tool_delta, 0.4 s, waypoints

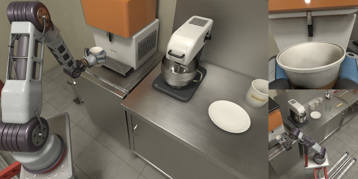R -239 608 928, 57 6 82, 82 2 -58, 39, tips 18 -31 133, 18 24 129, -18 20 128, -18 -21 128. Base. Camera 733, -3 73 68, 100 4 0

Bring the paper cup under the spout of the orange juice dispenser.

R501488504500500500485t500501500i500495498m500500501r500501499 B500500500
